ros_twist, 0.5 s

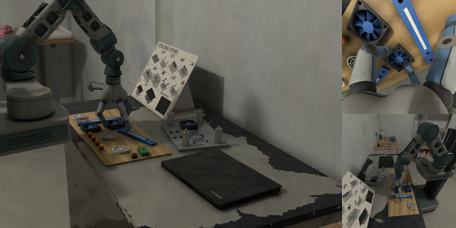R 436 179 30, 0 0 -100, 100 -1 0, 56, tips 0 -37 158, 124 0 138, 0 38 158, -124 0 138. Base. Camera -310 -1392 641, 51 80 -32, 84 -54 1

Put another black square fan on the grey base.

twist: {linear: {x: 0.102, y: -0.114, z: 0.088}, angular: {x: 0.00, y: 0.01, z: -0.14}}
gripper: {position: 0.041}
thumb: {thumb_x: 0.000, thumb_y: 0.000, thumb_z: 0.000}
index: {index_x: 0.000, index_y: 0.000, index_z: 0.000}
middle: {middle_x: 0.000, middle_y: 0.000, middle_z: 0.000}
ring: {ring_x: 0.000, ring_y: 0.000, ring_z: 0.000}
cmd_vel: {linear: {x: 0.000, y: 0.000}, angular: {z: 0.000}}
